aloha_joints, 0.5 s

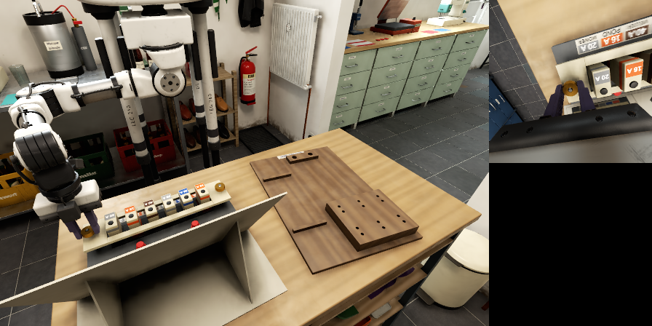R joints 87 88 -85 108 89 -96 -165, 639 -264 93, 0 0 -100, -9 100 0, 26. Torso joints 672. Base. Camera 1137 -43 579, -76 26 -60, 33 94 -1
[1.525, 1.530, -1.480, 1.889, 1.559, -1.668, -2.874, 0.24, 0.672, 0.000, 0.000, 0.000]

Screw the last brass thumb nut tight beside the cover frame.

[1.524, 1.540, -1.480, 1.885, 1.569, -1.668, -1.785, 0.00, 0.669, 0.000, 0.000, 0.000]
